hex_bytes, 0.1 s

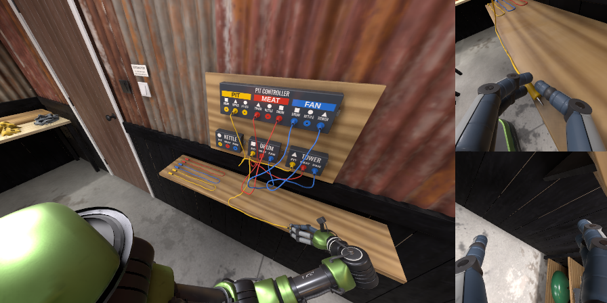R 378 778 111, 61 47 64, 67 -74 -9, 126, tips 0 -75 146, 12 74 147, -12 74 147. L 283 637 349, -61 49 63, 79 29 54, 6, tips 0 14 145, 12 -6 146, -12 -12 147. Base. Head 27 34. Camera 1515, 0 57 83, 100 0 0

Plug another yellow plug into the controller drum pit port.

8008008008008008000008008008008008008008008008007FA7F08007D382E814FFF800800800800800800800800800800800800800800
